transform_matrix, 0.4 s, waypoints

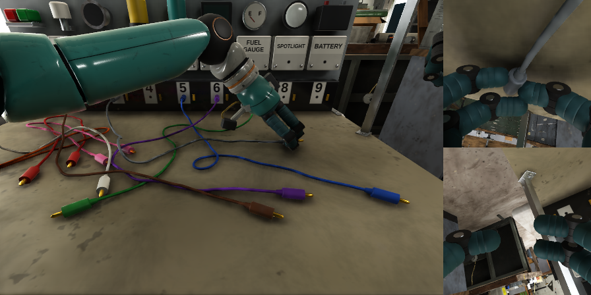R 505 -344 131, 67 0 -74, 28 93 25, 26, tips 0 -22 130, 12 21 131, -12 21 131. L 553 -141 11, -1 -66 -75, 97 17 -16, 0, tips 0 10 130, 12 -14 132, -12 1 126. Base. Head 0 29. Camera 191 0 192, 88 0 -48, 0 -100 0
right matrix: -0.685 0.281 0.673 0.505 0.377 0.926 -0.002 -0.344 -0.623 0.252 -0.740 0.131; gripper: 0.026; thumb: 0.000 -0.022 0.130; index: 0.012 0.021 0.131; middle: -0.012 0.021 0.131
left matrix: -0.234 0.972 -0.010 0.553 0.729 0.168 -0.664 -0.141 -0.644 -0.163 -0.748 0.011; gripper: 0.000; thumb: 0.000 0.010 0.130; index: 0.012 -0.014 0.132; middle: -0.012 0.001 0.126
base: 0.000 0.000 0.000
head: -0.001 0.499

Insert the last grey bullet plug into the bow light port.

right matrix: -0.685 0.281 0.673 0.505 0.377 0.926 -0.003 -0.344 -0.624 0.252 -0.740 0.131
left matrix: -0.234 0.972 -0.009 0.553 0.727 0.168 -0.665 -0.141 -0.646 -0.162 -0.746 0.052; thumb: 0.000 0.001 0.125; index: 0.012 0.001 0.125; middle: -0.012 0.000 0.127
